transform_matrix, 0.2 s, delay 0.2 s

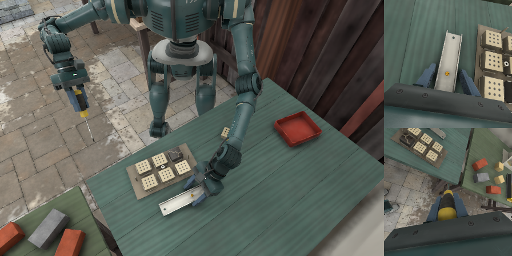R 448 -293 209, 55 26 -79, 82 -33 46, 28. L 659 105 19, 32 -53 -78, -86 -51 -1, 58. Base. Camera 964 131 837, -59 -5 -81, -8 100 0
right matrix: 0.136 0.823 0.551 0.448 0.907 -0.327 0.265 -0.293 0.398 0.463 -0.792 0.209; gripper: 0.028
left matrix: 0.400 -0.858 0.323 0.659 -0.674 -0.514 -0.531 0.105 0.622 -0.005 -0.783 0.019; gripper: 0.058
base: 0.000 0.000 0.000

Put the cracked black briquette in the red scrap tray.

right matrix: 0.136 0.823 0.551 0.448 0.907 -0.327 0.265 -0.293 0.399 0.464 -0.791 0.209; gripper: 0.000
left matrix: 0.401 -0.857 0.323 0.657 -0.673 -0.515 -0.531 0.106 0.622 -0.005 -0.783 0.035; gripper: 0.059
